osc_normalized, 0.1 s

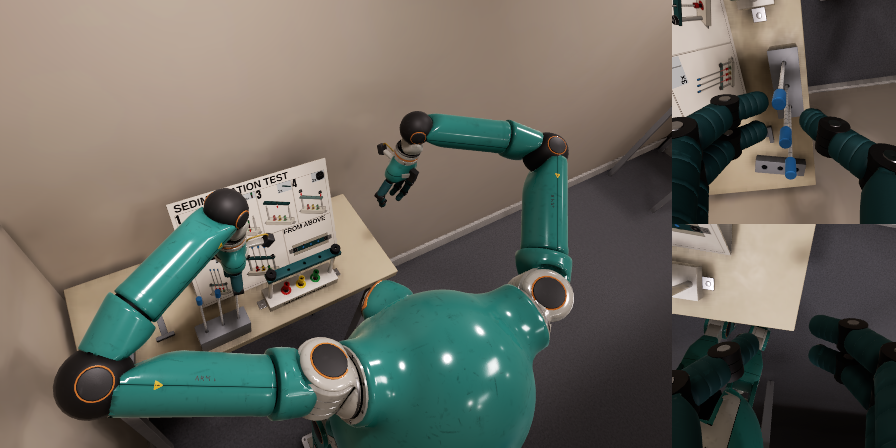R 420 -121 1097, 0 0 -100, 34 -94 0, 34, tips 0 -26 145, 12 25 147, -12 25 146. L 297 317 1108, 0 -1 -100, -100 5 0, 22, tips 0 20 145, 12 -19 146, -12 -19 146. Base. Camera -137 381 1888, 52 -33 -79, -37 -92 14

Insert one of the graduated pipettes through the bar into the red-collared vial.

[0.000, 0.000, 0.000, 0.000, 0.000, 0.000, 0.45, 0.000, 0.000, 0.000, 0.000, 0.000, 0.000, 0.000, 0.000, 0.000, 0.003, -0.002, -0.046, 0.000, 0.001, 0.007, 0.80, 0.000, 0.000, 0.000, 0.000, 0.000, 0.000, 0.000, 0.000, 0.000, 0.000, 0.000, 0.000]
